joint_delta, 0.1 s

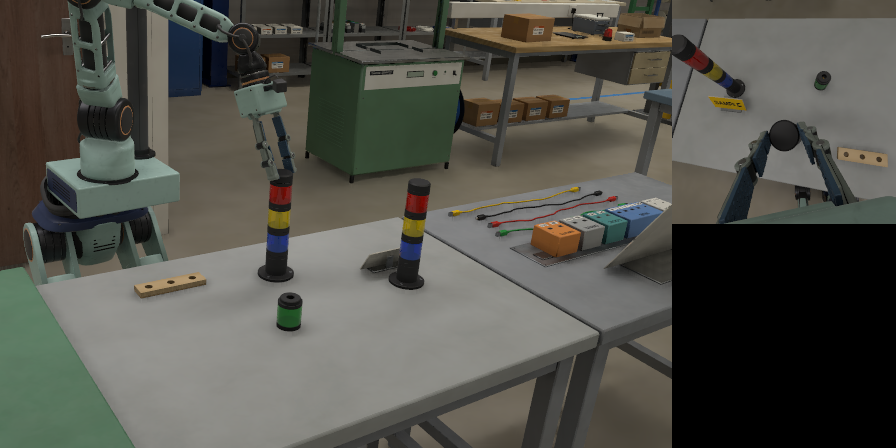R joints 49 22 88 110 -38 50 37, 495 194 261, 39 12 -91, 29 -96 -1, 48. Torso joints 295. Camera 1756 -725 787, -70 61 -39, 63 78 8

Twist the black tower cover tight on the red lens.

R441462439493512506597491
